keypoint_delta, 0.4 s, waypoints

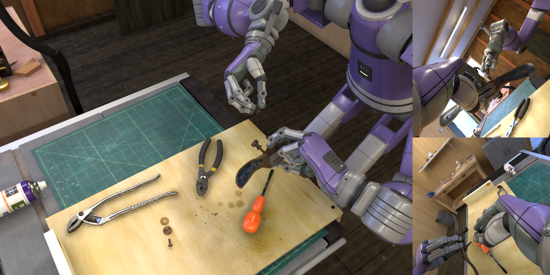R 103 529 554, 31 39 -87, -95 22 -24, 7, tips 16 34 124, 24 54 125, 7 58 126, -10 43 56. L 147 570 454, -68 60 42, 29 74 -60, 24, tips 16 -30 123, 24 -68 125, 6 -71 126, -10 -43 55. Camera 1618, 0 75 66, 100 -1 0

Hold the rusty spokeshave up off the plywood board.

R514509482492500496505497500t499511497i499498500m499492497r500500500 L511500494487476516499496498t503477492i498513497m500514495r500501501
